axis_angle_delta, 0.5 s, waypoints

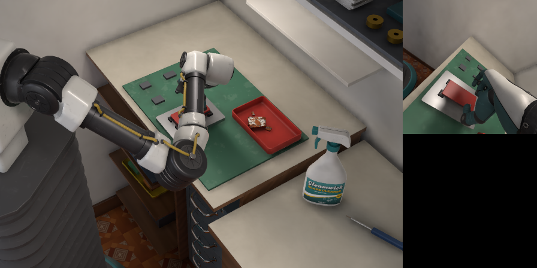R 407 -352 975, 0 0 -100, 60 80 0, 31, tips 16 16 107, 16 79 108, 6 44 74, -10 40 66, -21 39 60. Base. Camera -760 -795 2172, 64 23 -73, 33 -94 -1

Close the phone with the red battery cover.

position: -0.7 -0.9 3.5; rotation: 0.69 0.71 0.11 0.1; gripper: 3.0; thumb: 0.0 0.0 0.1; index: 0.0 0.0 0.0; middle: 0.0 0.0 0.0; little: 0.1 0.0 -0.1
base: 0.0 0.0 0.0
